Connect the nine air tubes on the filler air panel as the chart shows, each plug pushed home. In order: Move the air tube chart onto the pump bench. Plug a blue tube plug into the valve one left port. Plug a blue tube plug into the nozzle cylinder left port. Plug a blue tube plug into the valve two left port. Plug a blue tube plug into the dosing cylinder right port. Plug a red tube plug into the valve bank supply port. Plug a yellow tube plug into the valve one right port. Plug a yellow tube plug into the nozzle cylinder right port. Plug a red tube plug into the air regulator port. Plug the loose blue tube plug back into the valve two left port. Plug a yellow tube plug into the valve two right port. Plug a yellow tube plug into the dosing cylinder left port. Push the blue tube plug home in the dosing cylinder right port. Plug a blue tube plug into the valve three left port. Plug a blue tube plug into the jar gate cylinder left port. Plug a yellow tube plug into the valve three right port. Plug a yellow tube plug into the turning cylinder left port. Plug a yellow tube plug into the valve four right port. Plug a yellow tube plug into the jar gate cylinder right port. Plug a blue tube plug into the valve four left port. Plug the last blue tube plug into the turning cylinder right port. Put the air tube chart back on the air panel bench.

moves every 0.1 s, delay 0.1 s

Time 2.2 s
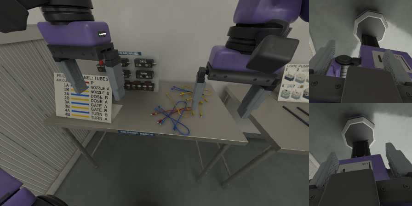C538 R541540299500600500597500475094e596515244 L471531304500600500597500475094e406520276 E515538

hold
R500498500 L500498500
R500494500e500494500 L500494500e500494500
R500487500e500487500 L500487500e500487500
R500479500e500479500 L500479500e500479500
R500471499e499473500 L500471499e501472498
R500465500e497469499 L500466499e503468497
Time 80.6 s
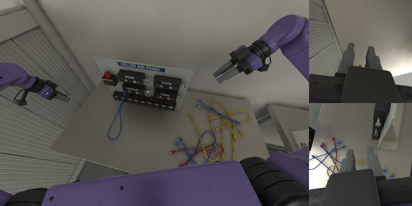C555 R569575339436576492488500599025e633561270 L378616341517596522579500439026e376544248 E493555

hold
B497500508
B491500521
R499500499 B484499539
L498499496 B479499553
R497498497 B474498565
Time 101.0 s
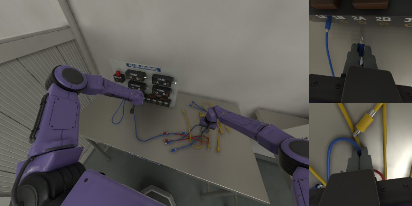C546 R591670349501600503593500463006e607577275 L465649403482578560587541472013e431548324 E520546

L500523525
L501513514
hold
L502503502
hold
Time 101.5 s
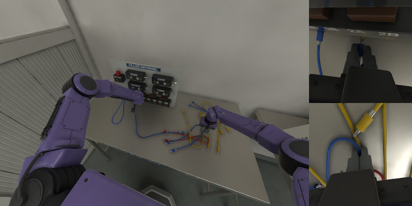C546 R591670349501600503593500463006e607577275 L465656411483577561587541472013e436557328 E520546

hold
hold
hold
hold
L501501501
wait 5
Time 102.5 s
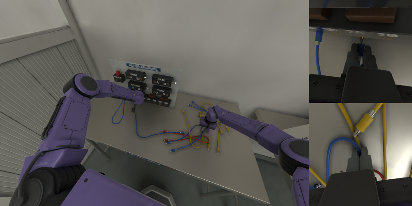C546 R591670349501600503593500463006e607577275 L465657411483577561587541472013e437558328 E520546

hold
L499498501
L498497501501501499500
L498496503
L500498506
L502499509501500500500
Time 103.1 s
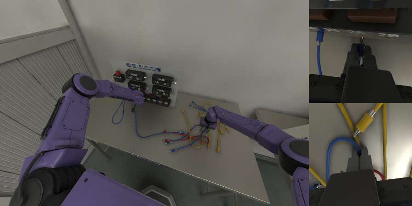C546 R591670350501600503593500463006e607577275 L465656411484577562587540472013e436557328 E520546

L504500511
L504500512
L505500513
L505500514
L505500515
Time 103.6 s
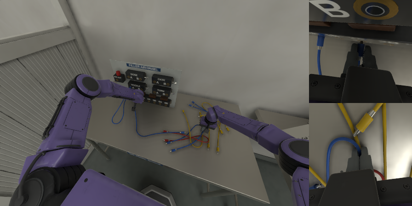C546 R591670350501600504593500463006e607577276 L465656414484577562587540473013e438559329 E520546

R501503500 L506500516
L505500515
hold
L505500513
L503500507
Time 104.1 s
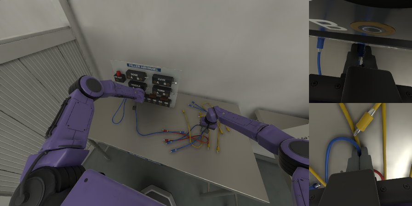C546 R592670350502600504593500463006e608577277 L466656417483578560587541472013e440561331 E520546

L502500502e494497499
L501500501
hold
R501503503 L501500501
hold
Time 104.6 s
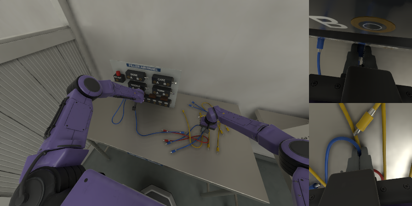C546 R592671349501600503593500463006e608577275 L466656415483577562587541473013e439560329 E520546

hold
hold
hold
hold
L502500501500500500512
hold
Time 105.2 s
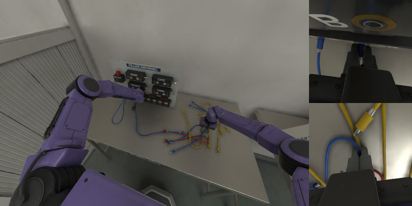C546 R591671349501600503593500463006e607577275 L466656416484577562587541473013e438560329 E520546

hold
hold
L500499499
L501492491
L502482481499500499500
L504469471498500498500
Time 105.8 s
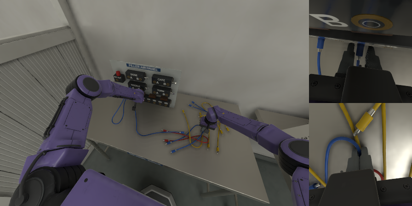C546 R591671349501600503593500463006e607577275 L466655415484577562587541473025e438559329 E520546

L504457465495499497500e473461482
L505447461492498495500e467459477
L506442458489498493500e463461473
L514442455487501492500e463465471
L525450453487506491500e468473474
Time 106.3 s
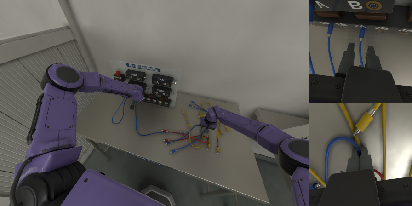C546 R591671349501600503593500463006e607577276 L467639402487581558589535472025e428545323 E520546

L543470454489515492500e479485483
L558491457493523492500e491496494
L568509460495529493500e503505504
L573518462497532493500e510510510
L575522462497533493500e515513513
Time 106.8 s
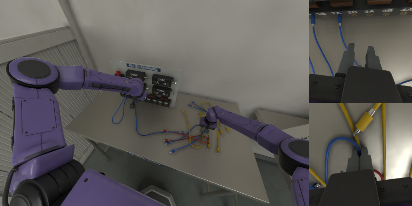C546 R591671349501600503593500463006e607577276 L482628386505587548585521452025e420539317 E520546

L575523461497533493500e519517516
L575524461497533493500
L575524461497534493500
L575524460496534493500e529523518
L575524460496534494500e531528518
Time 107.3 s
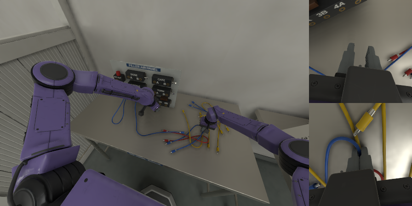C546 R591671349501600503593500463006e607577275 L509636371530588538560513421025e428544322 E520546

L574524460495533494500e533533518
L572526460495532494500e535538517
L567530462495530495500e535543515
L561535465495528495500
L552539470495524496500
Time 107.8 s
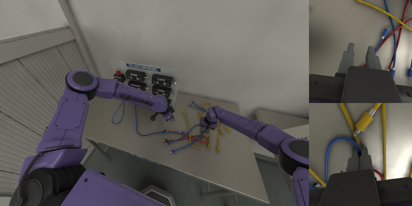C546 R591671349501600503593500463006e607577275 L536645356547587516522505403025e440556329 E520546

L544540475496520497500
L533536481497515497500
L524528486498511498500
L514518492
hold
